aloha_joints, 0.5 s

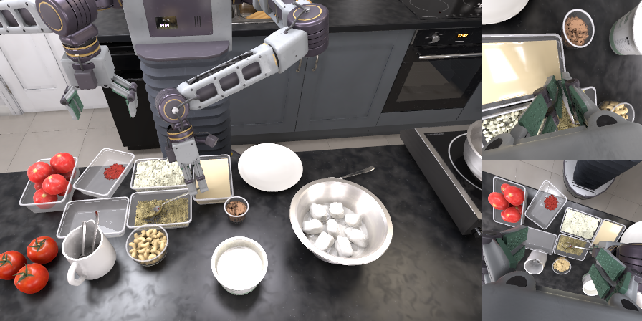R joints 98 41 -81 97 -82 104 -123, 564 -158 292, 0 0 -100, 0 100 0, 112. L joints 91 20 -103 90 69 -80 -5, 625 28 73, 33 17 -93, 93 14 35, 11. Torso joints 417. Camera 1179 84 761, -68 8 -73, 10 99 1
[1.593, 0.345, -1.806, 1.574, 1.209, -1.403, -0.095, 0.10, 1.713, 0.723, -1.407, 1.697, -1.432, 1.810, -2.142, 1.00, 0.417]

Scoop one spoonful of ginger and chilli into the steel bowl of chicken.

[1.596, 0.360, -1.809, 1.626, 1.206, -1.367, -0.151, 0.00, 1.712, 0.723, -1.408, 1.697, -1.433, 1.809, -2.143, 1.00, 0.418]
